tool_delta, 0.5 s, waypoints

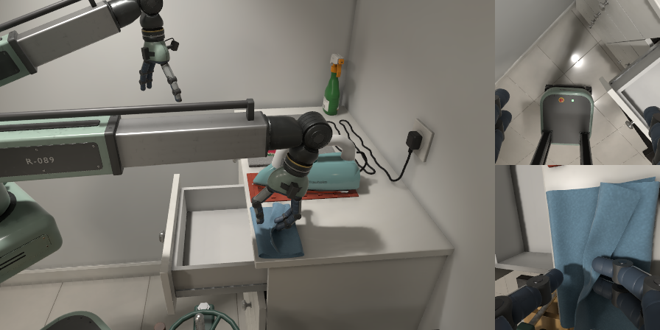R 51 565 643, -33 94 -3, 94 33 8, 28, tips 0 -23 145, 12 22 146, -12 22 146. L -257 393 1021, 0 100 0, 77 0 -64, 126, tips 0 75 145, 12 -74 147, -12 -74 147. Camera 1546, 0 54 84, 100 0 0

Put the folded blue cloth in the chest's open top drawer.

R503443505497499492501t500500500i500500500m500500500 L500500500
